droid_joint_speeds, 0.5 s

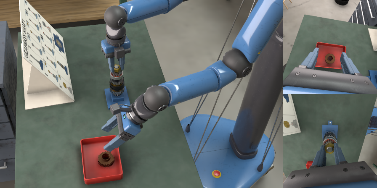R joints -29 39 60 0 -98 -72, 584 61 175, 0 0 -100, -98 -19 0, 27. L joints 21 17 81 18 -60 153, 663 371 157, 67 -4 -74, -6 -100 0, 68. Torso joints 845. Base. Camera 740 1128 1155, -16 -67 -72, -98 21 3

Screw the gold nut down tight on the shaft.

[0.00, 0.00, 0.01, 0.00, -0.01, 1.89, 0.82, 0.00, 0.00, 0.00, 0.00, 0.00, 0.00, 0.28, 0.000, 0.000, 0.000, 0.000]
